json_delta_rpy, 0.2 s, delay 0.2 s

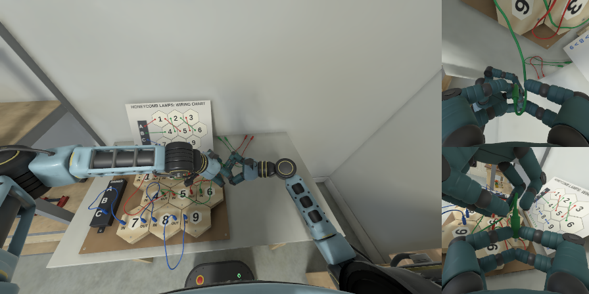R 451 -46 186, 28 92 -28, 93 -19 31, 4, tips 18 -10 108, 19 11 108, -19 5 107, -19 -5 107. L 434 -37 213, 35 -50 -79, 86 51 5, 21, tips 19 19 109, 19 -18 109, -19 -18 109, -19 19 109. Base. Head -5 48. Camera 132 -7 672, 67 -6 -74, -9 -100 0

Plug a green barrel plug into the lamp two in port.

{"right": {"grip": 0.00}, "left": {"grip": 0.04, "thumb": {"thumb_x": 0.0, "thumb_y": -3.4, "thumb_z": 0.0}, "index": {"index_x": 0.0, "index_y": 3.2, "index_z": 0.0}, "middle": {"middle_x": 0.0, "middle_y": 3.2, "middle_z": 0.0}, "ring": {"ring_x": 0.0, "ring_y": -3.2, "ring_z": 0.0}}}
